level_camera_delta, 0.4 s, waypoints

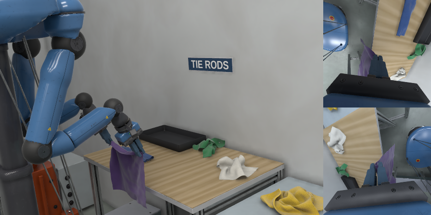R -135 492 1436, 34 91 26, -72 42 -55, 10. L -288 492 1635, 33 91 26, 72 -42 55, 2. Base. Camera 1544, -2 22 98, 100 9 0

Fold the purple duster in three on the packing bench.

R504500502500500499495 L504502502500500499498 B500500500
